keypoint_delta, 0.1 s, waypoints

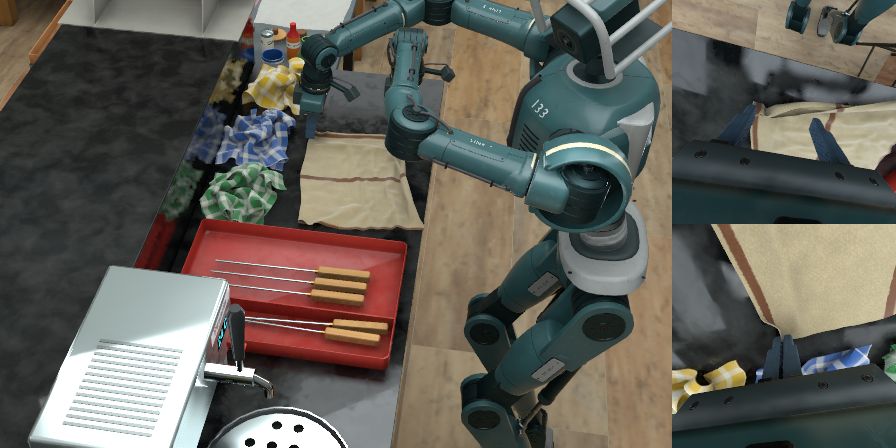R -42 1339 1788, -9 100 1, -15 0 -99, 2. L 159 1287 1737, -1 100 0, -15 -1 -99, 75. Base. Camera 1359, 1 67 74, 100 -1 0

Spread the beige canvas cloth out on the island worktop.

R497500484500500504499500495 L501500499500501502500499502 B499484500
